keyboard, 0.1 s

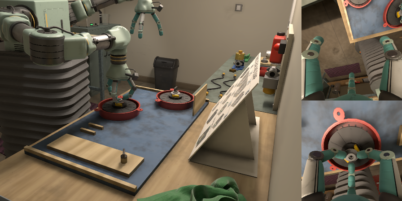R -115 386 970, 0 100 0, -95 0 -31, 29, tips 0 -23 132, 20 11 132, -20 11 132. L -25 163 1258, 0 100 0, -20 0 -98, 142, tips 0 82 147, 71 -41 147, -71 -41 147. Base. Camera 452, 1 37 93, 100 -3 0

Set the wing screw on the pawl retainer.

R> r3
